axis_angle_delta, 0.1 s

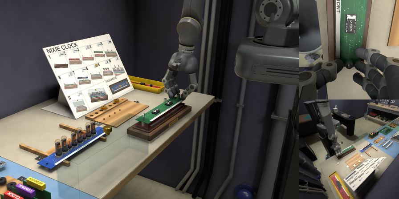R 383 -150 89, 10 -3 -99, 96 -25 11, 22, tips 0 -24 176, 30 20 177, 0 22 179, -30 20 177. Base. Camera 135 1078 541, 27 -89 -36, -95 -30 3

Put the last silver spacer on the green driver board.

rotation: 0.38 0.90 0.20 0.1; gripper: 2.5; thumb: 0.0 -0.1 0.0; index: 0.0 0.2 0.1; middle: 0.0 0.2 -0.1; ring: 0.0 0.3 0.1
base: 0.0 0.0 0.0
